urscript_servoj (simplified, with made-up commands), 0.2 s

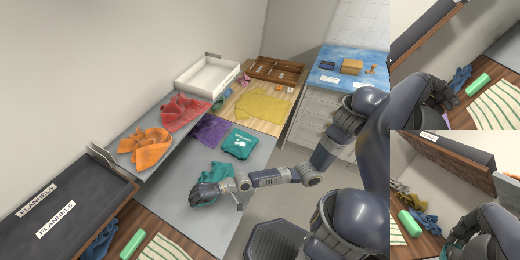R joints -55 21 16 70 16 -10 -22, 510 230 143, 50 48 -72, 52 50 69, 0, tips 15 43 122, 21 57 125, 4 56 125, -13 52 122, -27 53 109. L joints 80 37 -12 89 61 -100 -53, 369 543 252, 29 -5 -96, -94 16 -29, 40, tips 15 -19 124, 21 -74 125, 4 -74 125, -13 -75 122, -28 -77 109. Torso joints 661. Base. Camera 250 497 978, 43 -56 -71, -84 -54 -8
right: servoj([-0.9619, 0.3696, 0.2724, 1.2144, 0.2760, -0.1705, -0.3816])
right: rq_move(255)
right: set_thumb([0.015, 0.043, 0.122])
right: set_index([0.021, 0.057, 0.125])
right: set_middle([0.004, 0.056, 0.125])
right: set_ring([-0.013, 0.052, 0.122])
right: set_little([-0.027, 0.053, 0.109])
left: servoj([1.3994, 0.6429, -0.2054, 1.5572, 1.0696, -1.7424, -0.9330])
left: rq_move(150)
left: set_thumb([0.015, -0.019, 0.124])
left: set_index([0.021, -0.074, 0.125])
left: set_middle([0.004, -0.074, 0.125])
left: set_ring([-0.013, -0.075, 0.122])
left: set_little([-0.028, -0.077, 0.109])
set_torso([0.661])
set_base([0.000, 0.000, 0.0000])

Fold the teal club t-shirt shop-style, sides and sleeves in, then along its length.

right: servoj([-0.9762, 0.4271, 0.2696, 1.0857, 0.2570, -0.1129, -0.3728])
right: set_thumb([0.017, 0.053, 0.118])
right: set_index([0.020, 0.048, 0.122])
right: set_middle([0.004, 0.053, 0.123])
left: servoj([1.3975, 0.6531, -0.2060, 1.5424, 1.0673, -1.7405, -0.9359])
set_base([0.000, 0.000, 0.0002])
